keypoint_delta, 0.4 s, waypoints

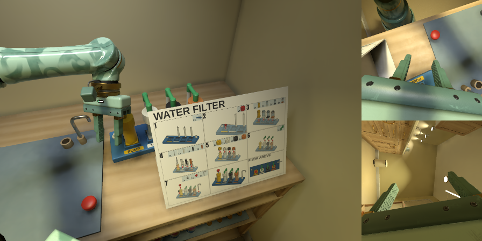R 113 679 -375, -77 -29 -57, 45 -88 -16, 110. L -196 375 304, -6 87 -49, -96 8 26, 46. Base. Camera 1424, 0 71 71, 100 0 0

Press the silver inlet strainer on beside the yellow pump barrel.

L447572438453474492442479464 B500500500
